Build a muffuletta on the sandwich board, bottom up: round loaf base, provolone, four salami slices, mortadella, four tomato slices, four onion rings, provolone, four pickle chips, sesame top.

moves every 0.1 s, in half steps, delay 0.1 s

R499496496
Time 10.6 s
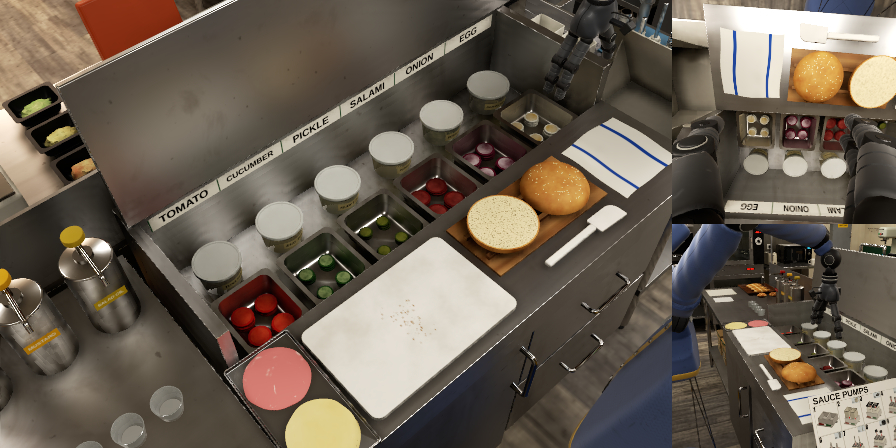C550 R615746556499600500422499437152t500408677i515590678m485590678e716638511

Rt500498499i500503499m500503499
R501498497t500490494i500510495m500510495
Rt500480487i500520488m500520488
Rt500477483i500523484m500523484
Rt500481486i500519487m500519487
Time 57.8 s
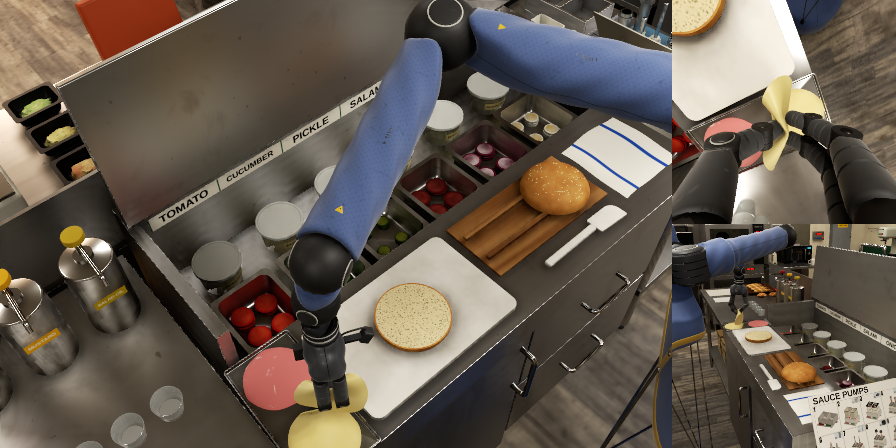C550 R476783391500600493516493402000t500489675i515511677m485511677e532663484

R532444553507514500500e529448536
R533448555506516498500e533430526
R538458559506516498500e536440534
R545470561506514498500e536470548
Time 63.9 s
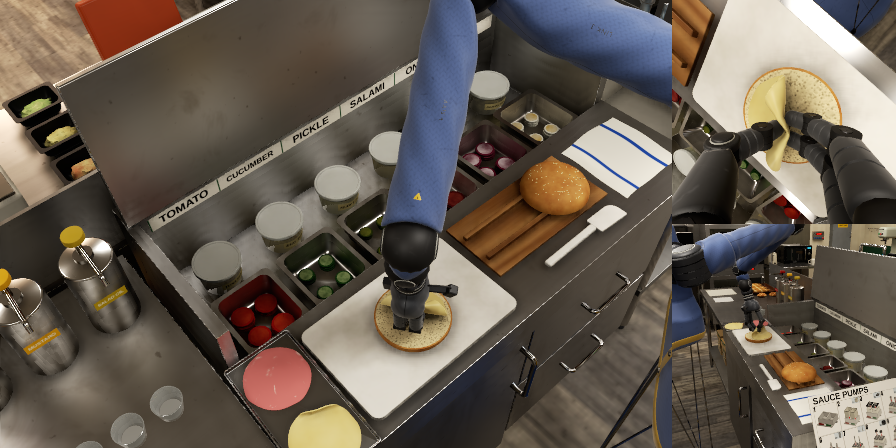C550 R516797438507596528476529407000t500489675i515510676m485510677e540648495

R500500490476500507500t500497501i500504501m500503500e539514578
R500494493466500511500t500492501i500508501m500508500e560518604
R499494488464500511500t500493501i500507501m500507501
R497494485464500511500t500492501i500507501m500507501
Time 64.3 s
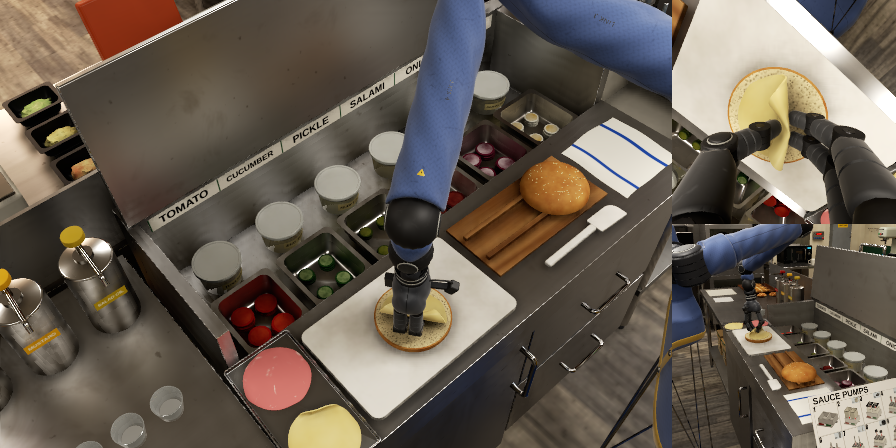C550 R515797435503599510475510404009t500483676i515515677m485515677e546650506

R497496482464500511500t500496500
R496500481462500512500t500498500
R496500481462500512500i500501500e578554595
R495500479465500509500
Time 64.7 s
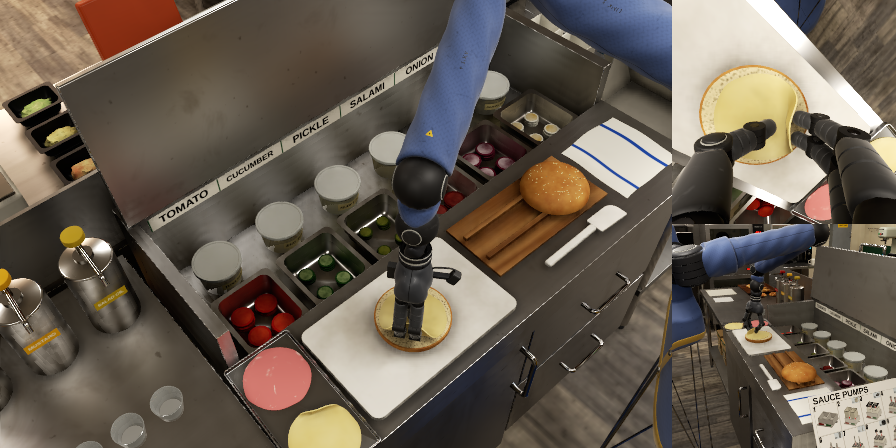C550 R514797431495599483475483405019t500478676i515520678m485520678e560659527

R494498477471500508500
R496502476480500506500
R496500476486500505500
R495500475
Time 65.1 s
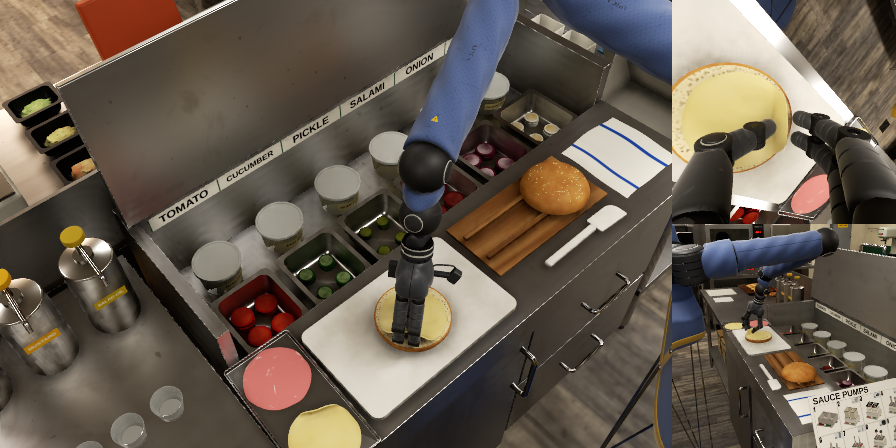C550 R513797426491594466476465409020t500478677i515520678m485520678e570668539

R495500479
R496500483
R499498488
R500498493
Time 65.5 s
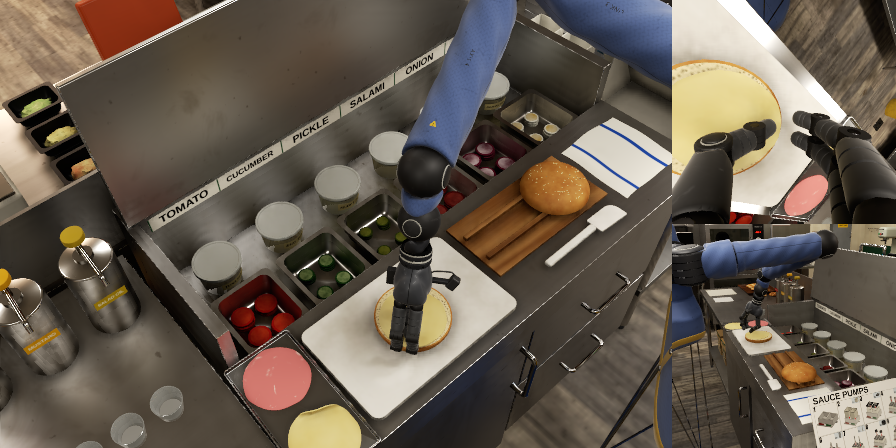C550 R512798423490593464477463410020t500478677i515520678m485520678e569670539

hold
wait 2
R502490496
R503478498e507484503
R502462499e512472506
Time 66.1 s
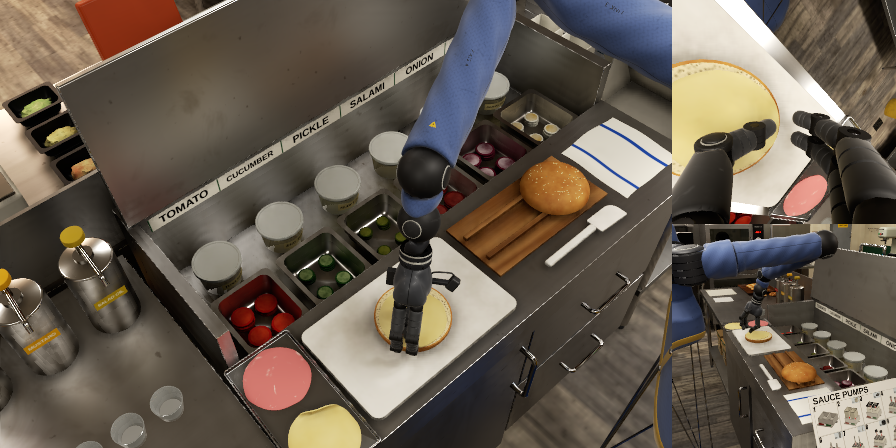C550 R512797422490593464477463410020t500478677i515520678m485520678e569670538

R503454508500502500500i500499500m500499500e521472512
R511466544498514501500t500503499i500497499m500497499e553486538
R521488580498526501500t500502500i500498500m500498500e585506563
R526498601497532502500t500502499i500498499m500498499e607516574
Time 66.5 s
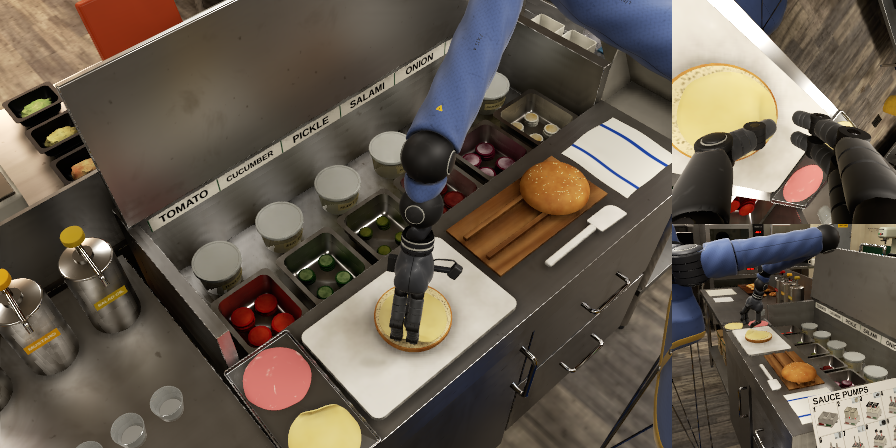C550 R513790426489593464473462411018t500479676i515520678m485520678e574664542

R528500600496534501500t500501500i500499500m500499500e607516567
R524500598498534501500t500502500i500498500m500498500e605516561
R524500595498534501500t500504499i500497499m500496499e604516552
R524500595498534501500t500500501i500500501m500499500e609516549
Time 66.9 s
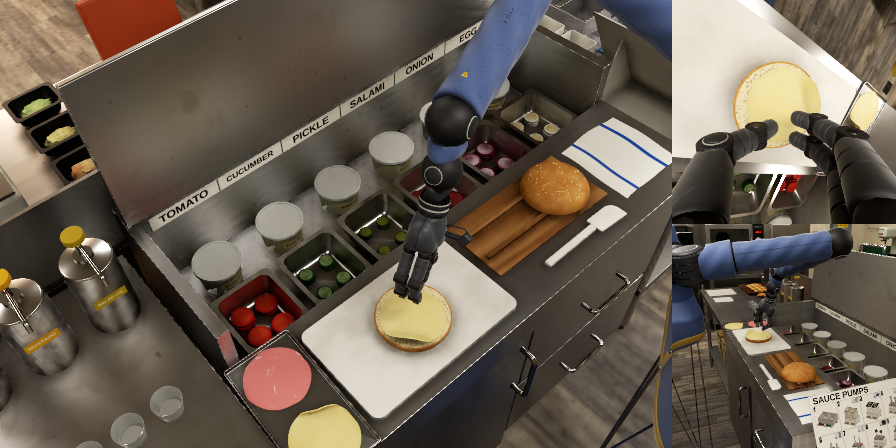C550 R517790449479591466452460422014t500481676i515518678m485518678e597667557

R526498597498532501500t500499501e610516543
R527498598499532503500i500501501m500502501e612516539
R526498597498534504500e609516531
R524498595499534503500e606516526
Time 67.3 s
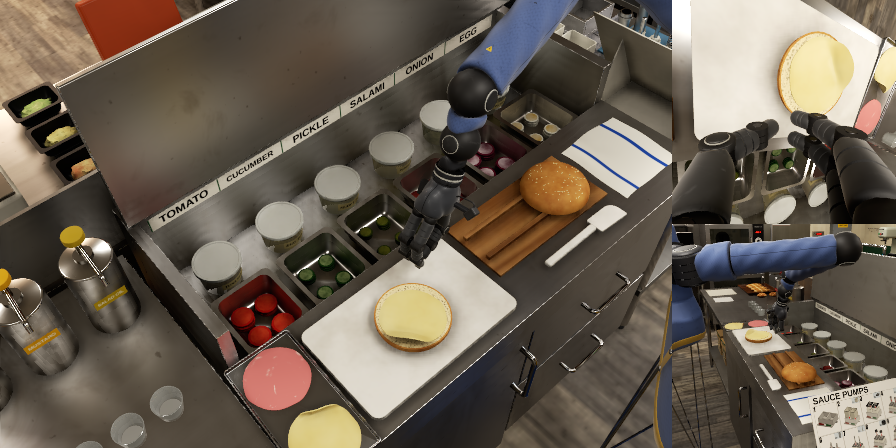C550 R522790472469590470435457437013t500482677i515518678m485516678e620670567

R524498598499534503500e604520520
R524498598499534503500e598518515
R524502598499534503500e593518511
R524510595499532503500e585522507
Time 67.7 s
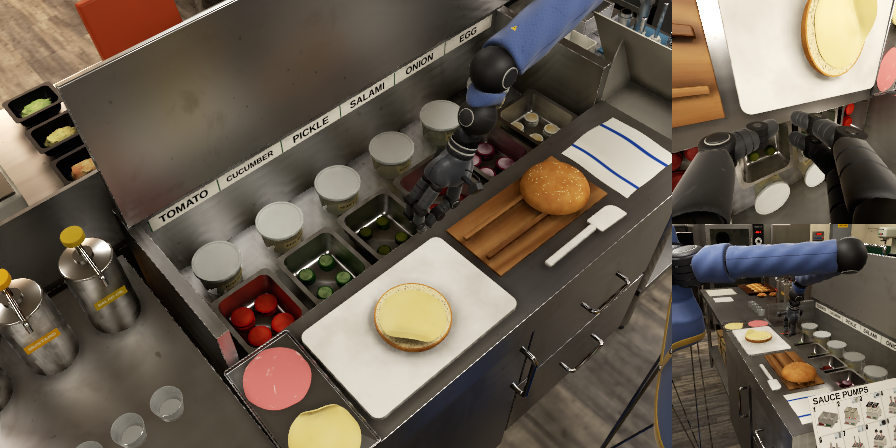C550 R527790494461589478422455457013t500482677i515518678m485517678e642674572

R523516593499532503500e581526505
R523522593501532504500e574526502
R523530593502532503500
R523536589502532503500
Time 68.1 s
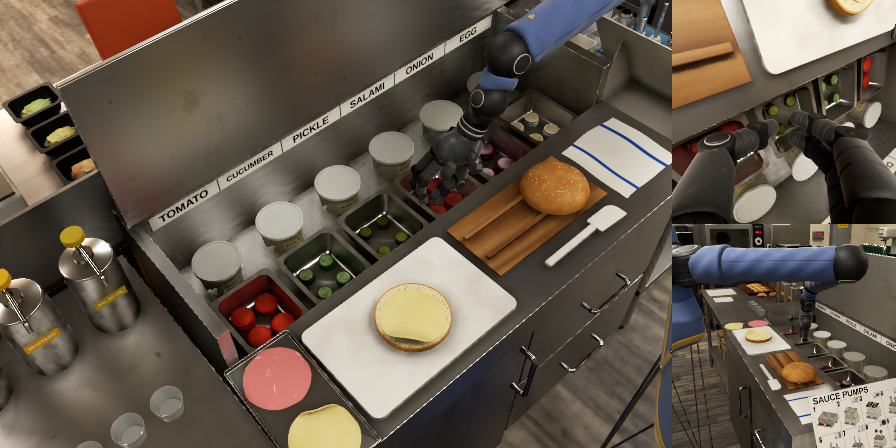C550 R531794516454588487415453477013t500482677i515518678m485517678e660678574

R521538587501532504500
R520536581499530503500e541516496
R520534574501526502500e529516500
R511524555502520503500e526522499
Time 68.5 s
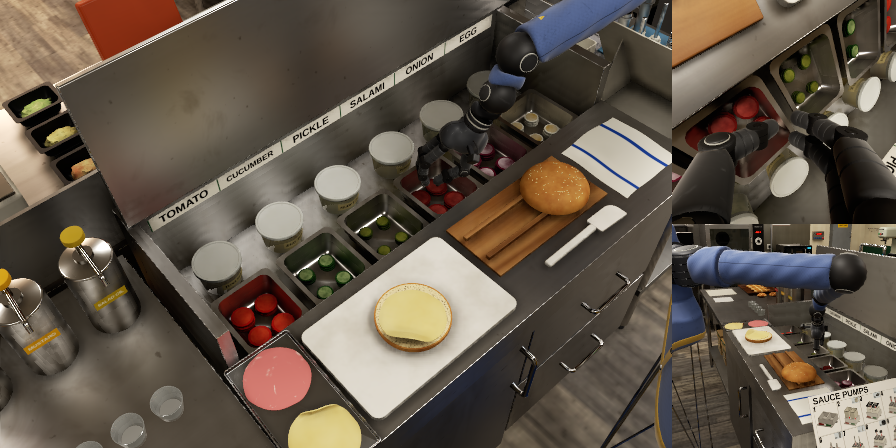C550 R535803536451587498413451498013t500482677i515518678m485517678e671683574

R512518538501514502500e523522498
R507506517e513514498
R502498503503502501500e504506499
hold
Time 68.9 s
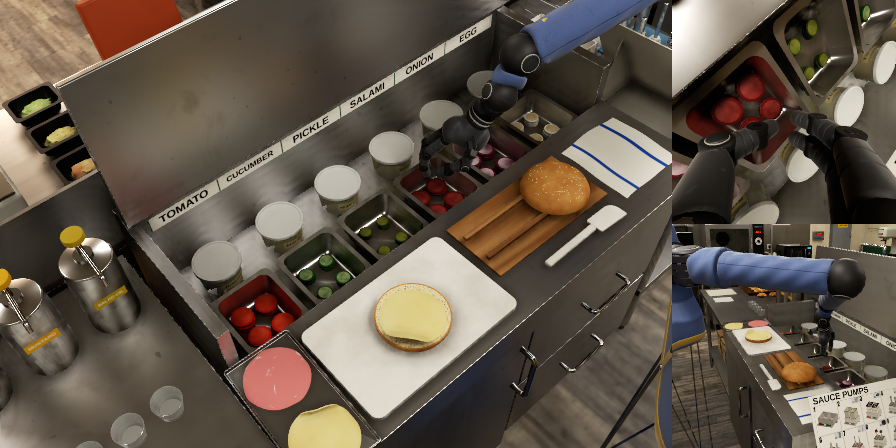C550 R537807546450587503414450507013t500482677i515518678m485517678e675686573

hold
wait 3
R501496497
R499496496
hold
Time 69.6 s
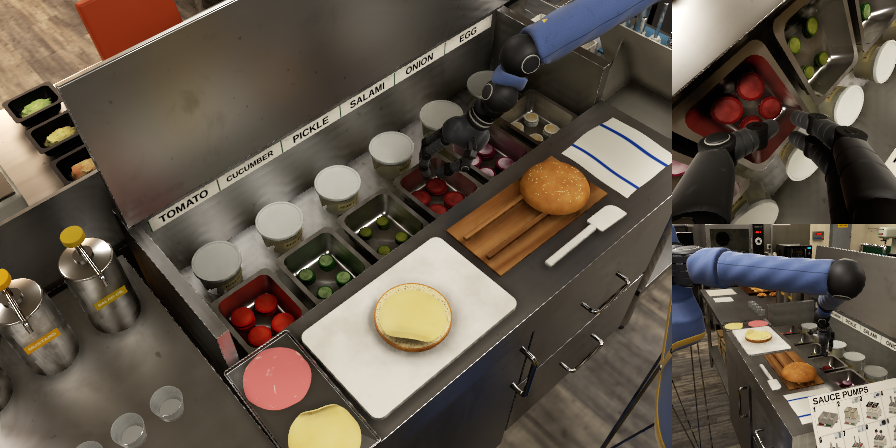C550 R537807546450587504414450507013t500482677i515518678m485517678e675687573

R501496497
hold
R501500497
R499520498499502496500
R500542500498502490500
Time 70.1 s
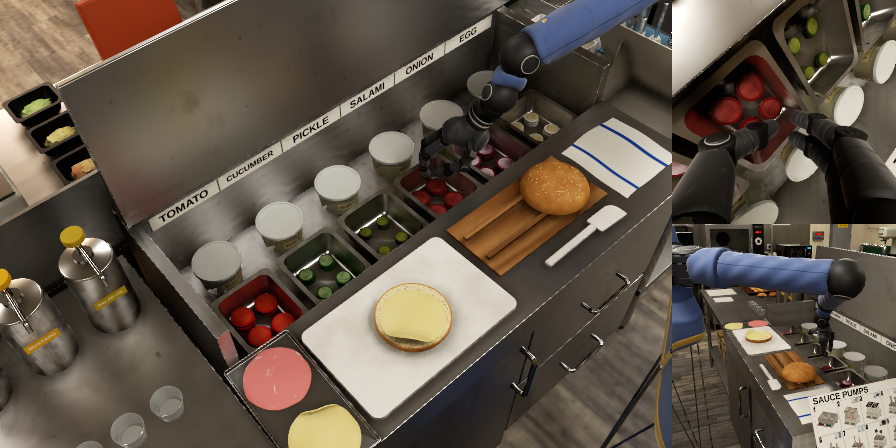C550 R537808546450587504414450507013t500482677i515518678m485517678e674687573

R497562499497502485500
R498570501499502484500
R499564498500502486500e439512503
R501552497e453510499
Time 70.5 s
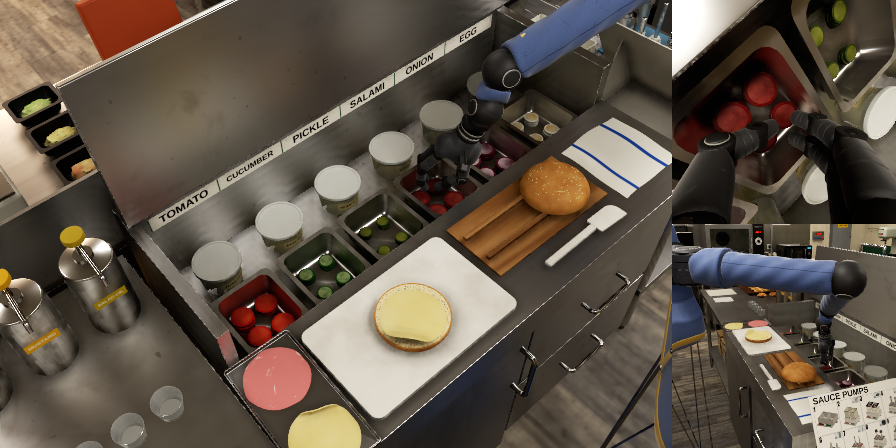C550 R536822546460592503409460509013t500482677i515518678m485517678e663689574

R498536497501500497500
R496524501
R490514502
R490516502
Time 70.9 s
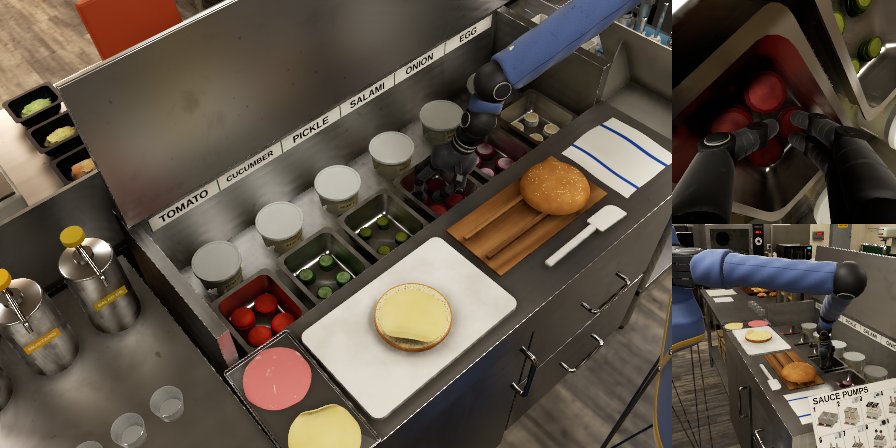C550 R535830547462593504408462509013t500482677i515518678m485517678e656691574

R494508502
hold
hold
Rt500498501
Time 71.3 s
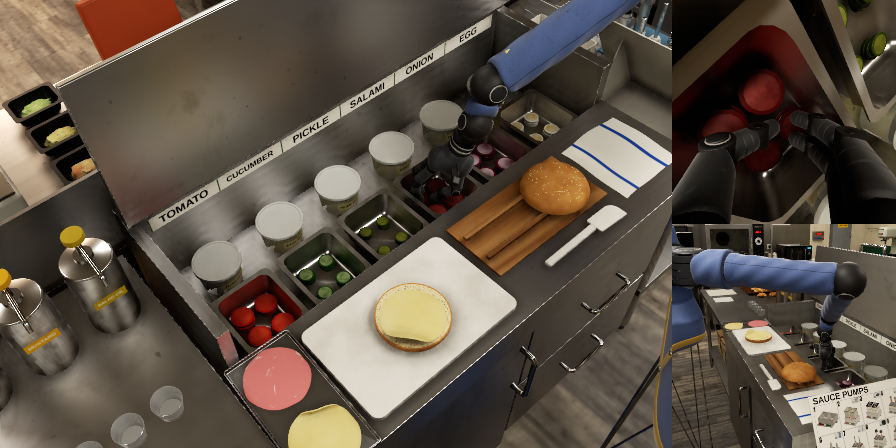C550 R534832547462593503408462509012t500483676i515518678m485517678e653692574

hold
Rt500497501
R500498500
R496496501
R492494503t500496501
R490494502
R488496501501500502500
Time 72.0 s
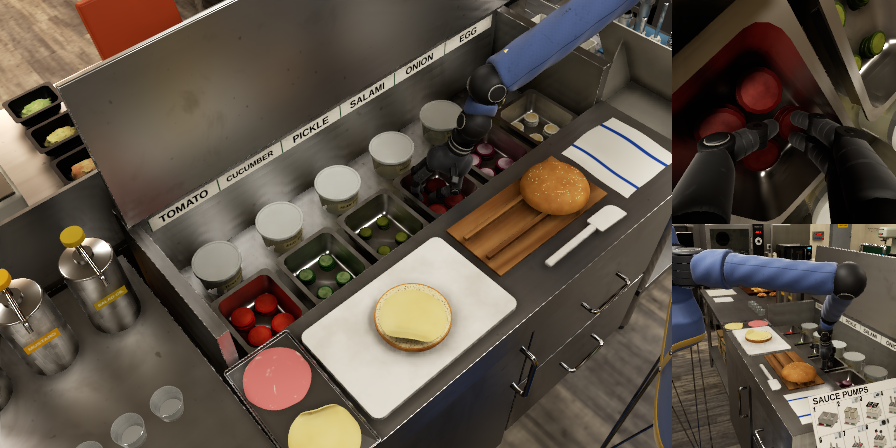C550 R533832548462593504408462509014t500481677i515518678m485517678e653692574

R493494497501500516500
R498492497504500531500t500500501
R503490498505500538500
R502486496504500541500t500501500
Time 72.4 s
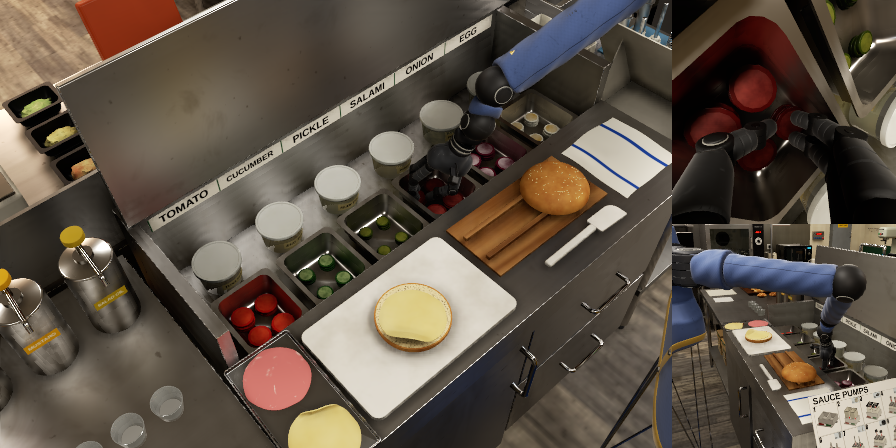C550 R531831548453588505412453509016t500479677i515518678m485517678e659694574

R501486497504500541500
R501484497506500540500t500502499e565532492
R501482497505500535500t500502499e550530492
R500480500503500532500
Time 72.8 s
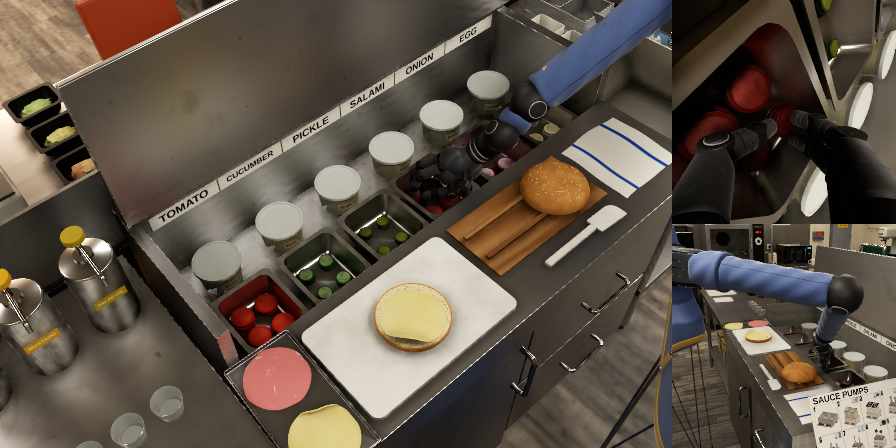C550 R530828548431572507429430507015t500480677i515517678m485517678e673700573

R497478499503500529500
R496476501503500525500t500501500
R492478498502500520500
R490480500503500518500
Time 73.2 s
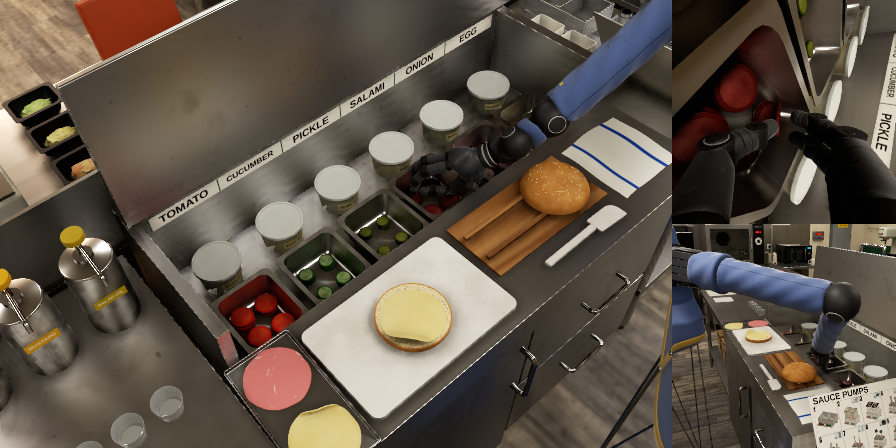C550 R529824548418556508444417506014t500481677i515517678m485517678e679703572

R487480499
R487482499502500506500
R487486499
R490494500
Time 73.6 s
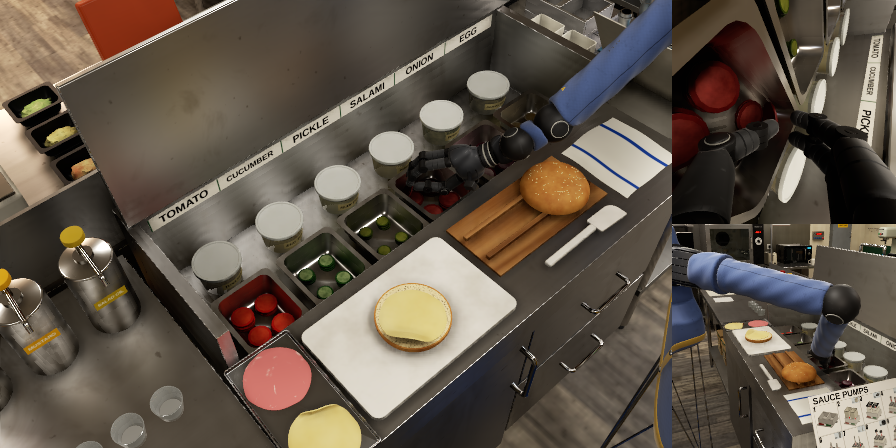C550 R526820548413549508451413505013t500482677i515517678m485517678e679705572

R494502499501500497500
R496508498499500491500
R498514497496500481500
R498518497496500469500
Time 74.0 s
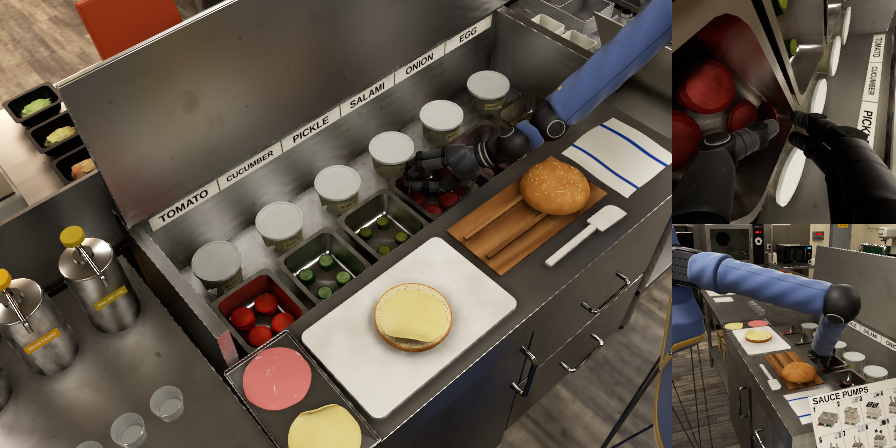C550 R525821549415551508449414505013t500482677i515517678m485517678e677705572

R496518498497500463500e463478506
R494516499497500463500e449478506
R497508499497500475500
R499500498
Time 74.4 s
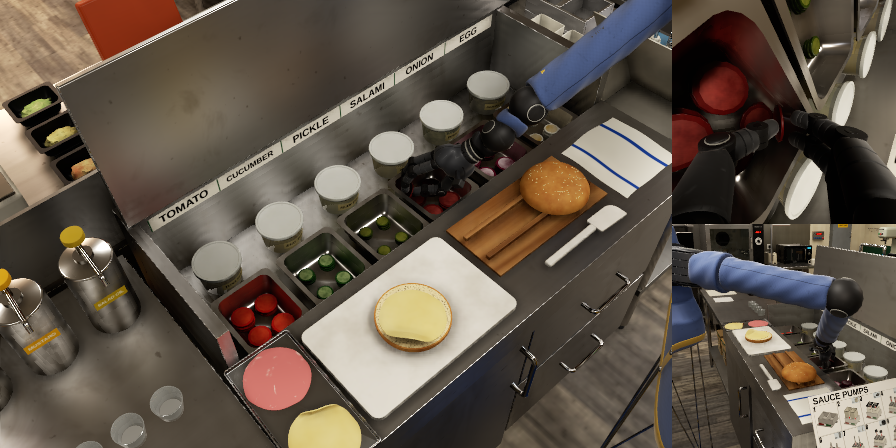C550 R524826549429570507430429507013t500482677i515517678m485517678e670700573

hold
Rt500504500i500495500m500495500
Rt500505500i500494500
Rt500505500i500494500m500494500
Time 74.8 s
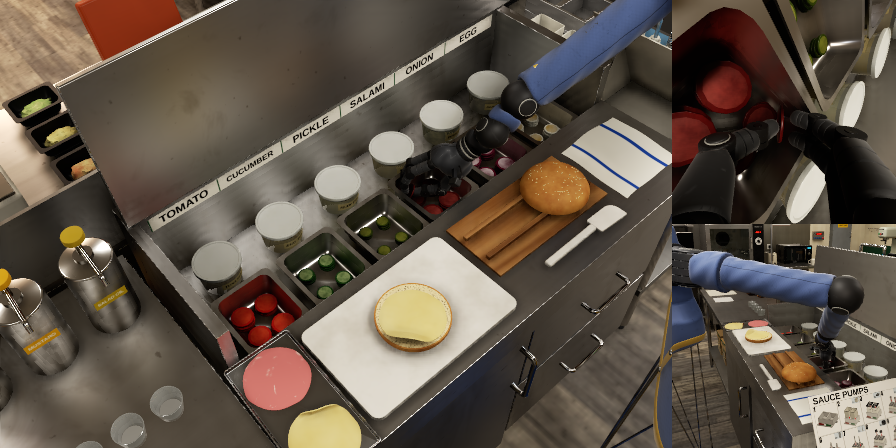C550 R524827549432573506427432507011t500483677i515516678m485517678e668700573

Rt500505500i500494500m500494500
Rt500501500i500497500m500494500
Rt500501499i500498499m500499499
R503496498
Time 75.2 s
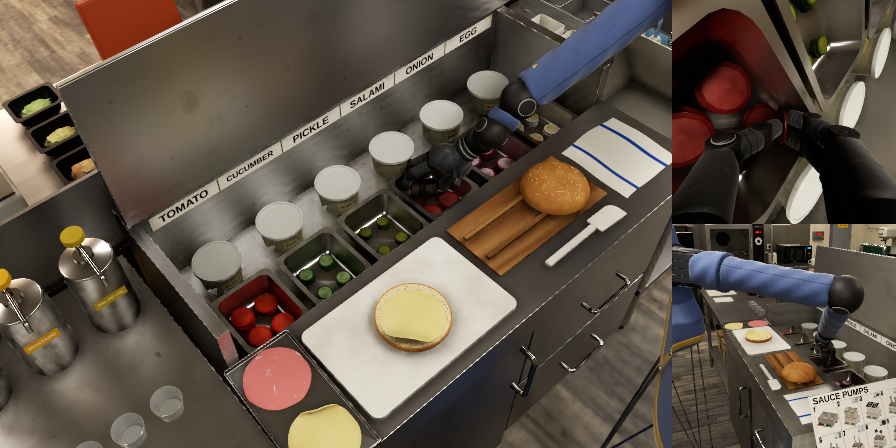C550 R524827549432573506427432507001t500487677i515511679m485510679e668700573

R508496497m500501499
R512492496
R512480496
R511468495
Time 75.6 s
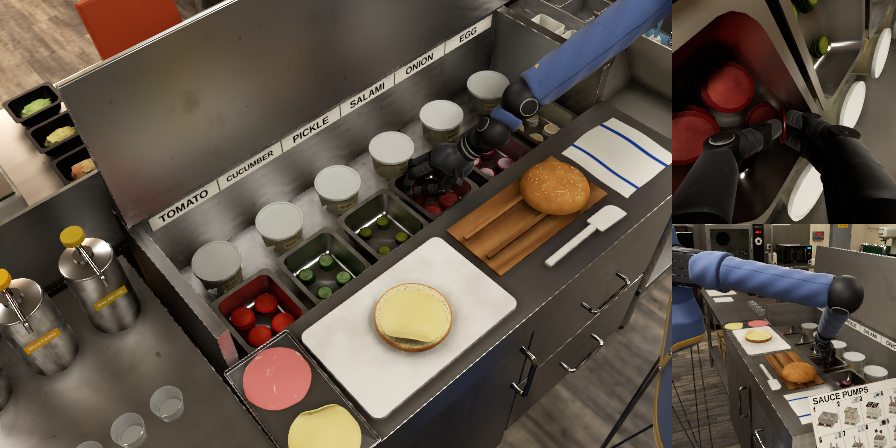C550 R525826549432573506427432507002t500486677i515510678m485511678e670699573

R507474495
hold
hold
hold
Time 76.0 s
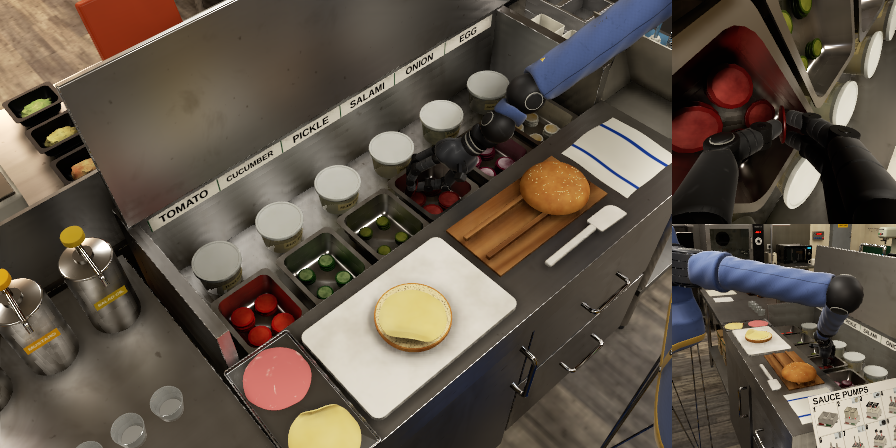C550 R527822548432573506427432507002t500486677i515510678m485511678e673698573

hold
R507456495500496500500
R511414495501492502500
R514398493501490502500e556472493
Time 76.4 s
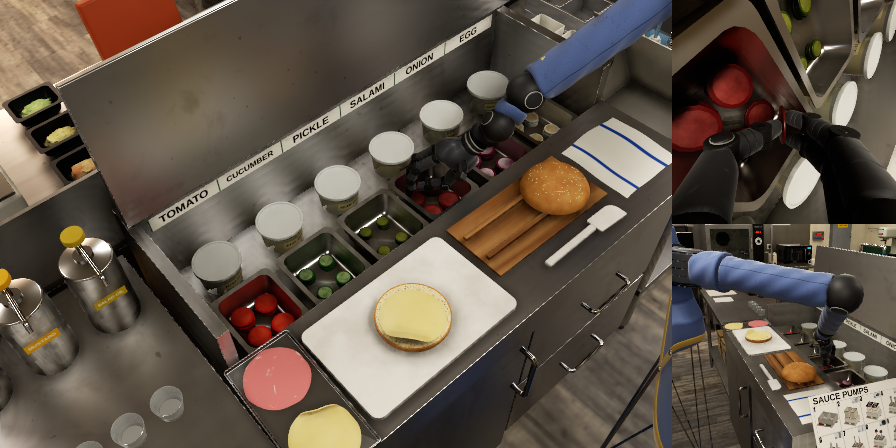C550 R527819549432573506427432507002t500486677i515510678m485511678e675697573

R513400491501490502500e550474492
R510400486499488503500e549478490
R509406474498486501500
R505420451499482503500
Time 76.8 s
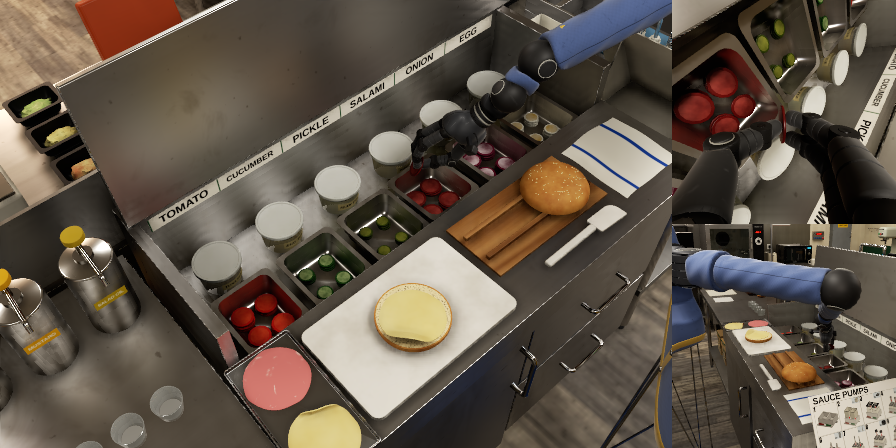C550 R530798547431572501428431501002t500486677i515510678m485511678e687692571

R500438427499480503500
R497462407499480503500
R493482395501478504500
R490494395499478506500
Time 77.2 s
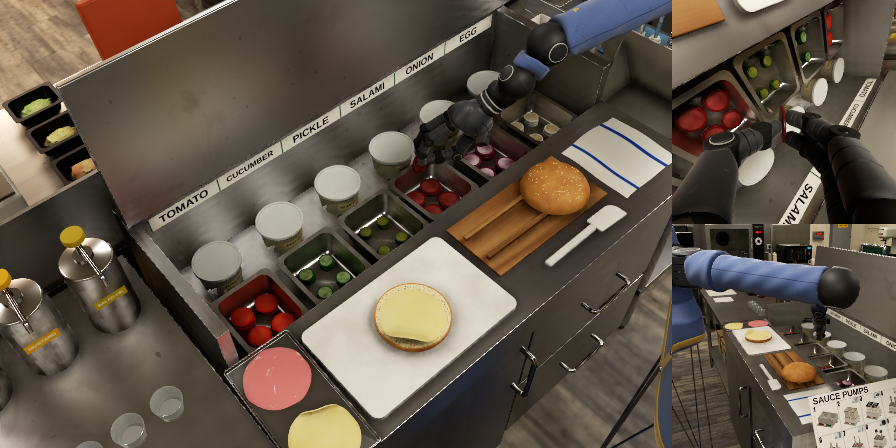C550 R531785532430571491430429491002t500486677i515510678m485511678e690690571

R492498396498480504500e466498507
R493498395498480504500
R492496394499478506500
R493498395498478504500
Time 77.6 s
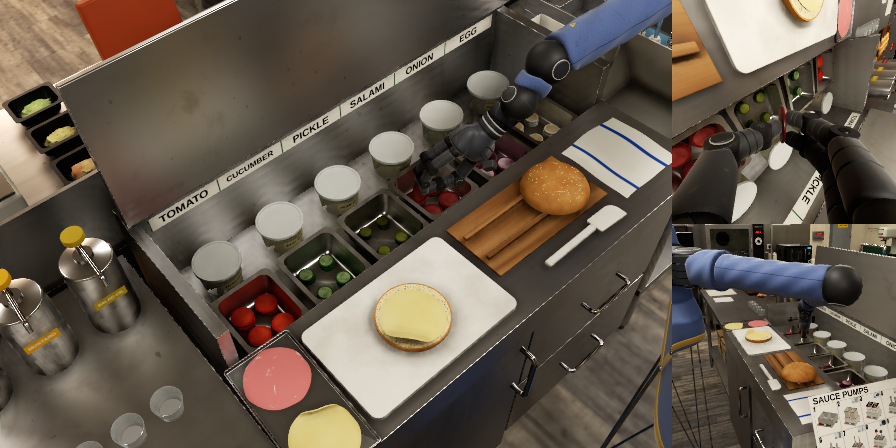C550 R529784509430568480434427481002t500486677i515510678m485511678e683690572

R493498395498480504500e451504507
R492498394496480505500e447506505
R492498394498478504500e444506507
R492498396498478504500e440508505
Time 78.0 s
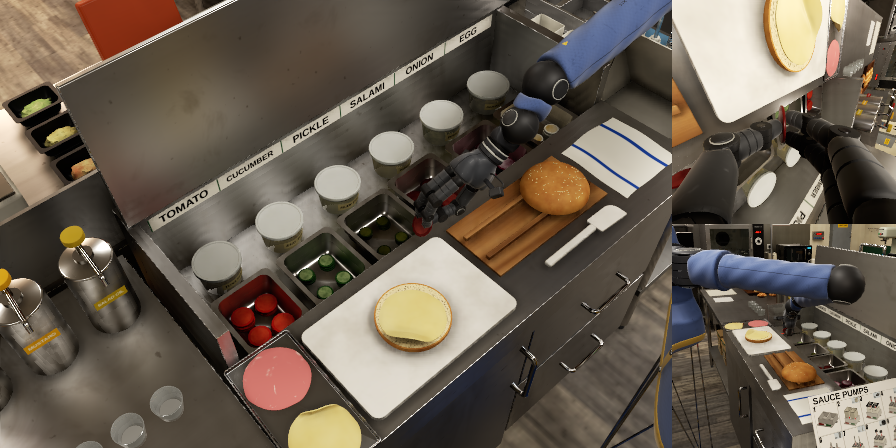C550 R528784486432566468440425472002t500486677i515510678m485511678e671691574

R490498395498480504500e433512502
R492498396498480504500e430510500
R492498394498478504500e426512498
R492498394495478503500e427514497
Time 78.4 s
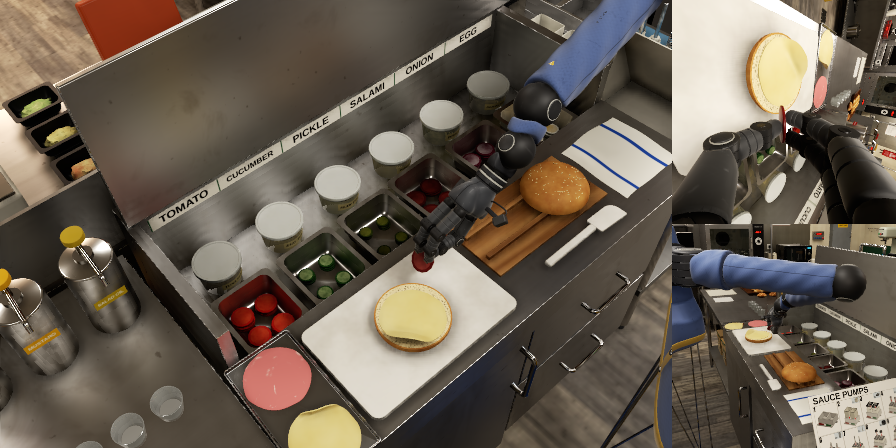C550 R526785463436564457447423464002t500486677i515510678m485511678e654693574

R493498395495480503500e423516490
R493506402498482504500e423522487
R492518415498484504500e434528489
R497534446498488501500e457528491
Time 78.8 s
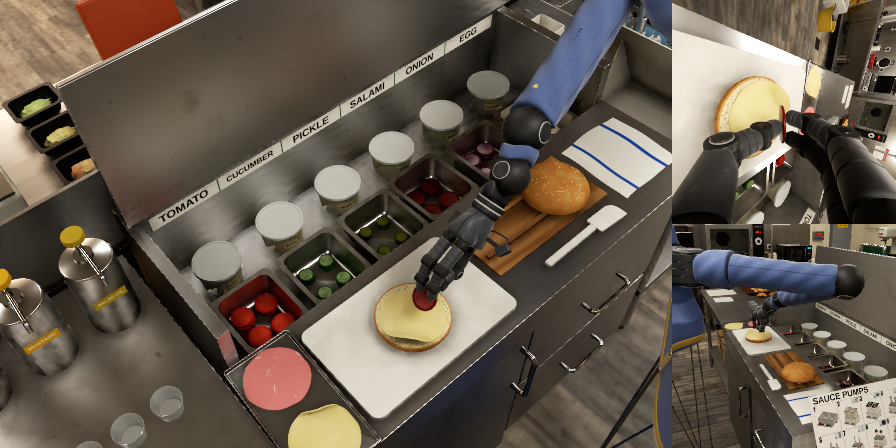C550 R525785441442561447455421459002t500486677i515510678m485511678e635697571

R501544480
R504540495
R502528499
R502514499
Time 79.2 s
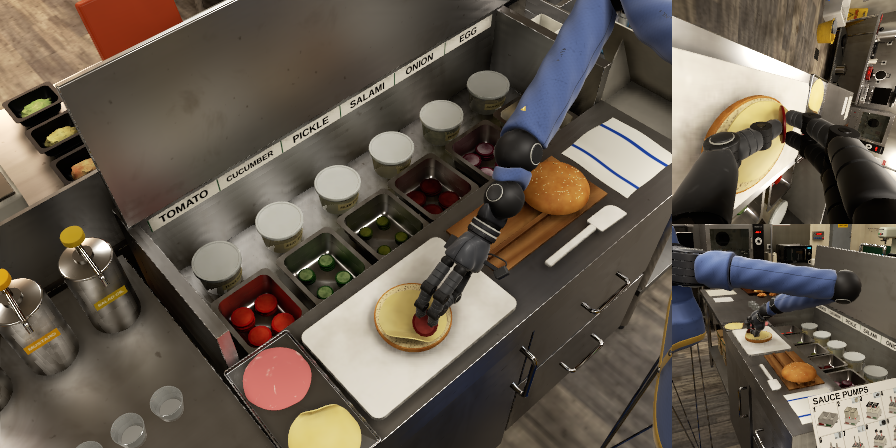C550 R524794434444561443458420457002t500486677i515510678m485511678e628703569

hold
hold
hold
hold
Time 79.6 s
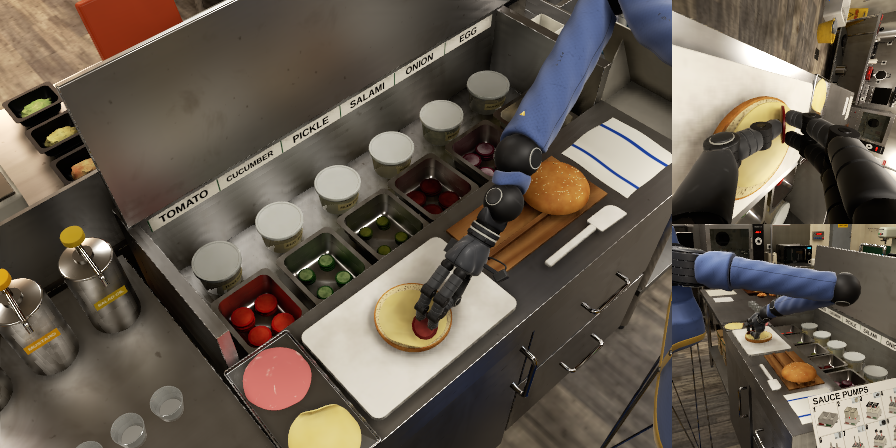C550 R524796434444560443458420457002t500486677i515510678m485511678e628704569

R499494496i500501500
R497492492t500501500i500501500
R497490492t500499500i500501500m500501500
R498490494t500497500i500502500m500503500
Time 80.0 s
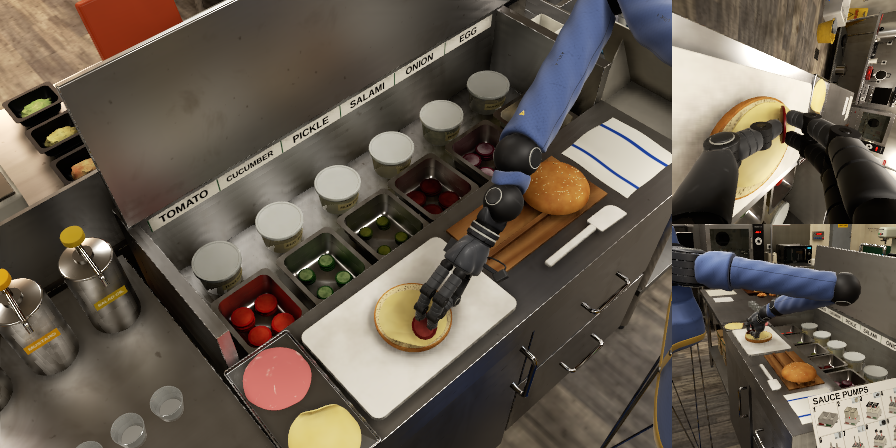C550 R524795434444560443457420457002t500486677i515511678m485511678e627704569

R503492501t500495500i500503500m500505500
R509496506t500494500i500507500m500506500
R516496513t500496500
R520496515
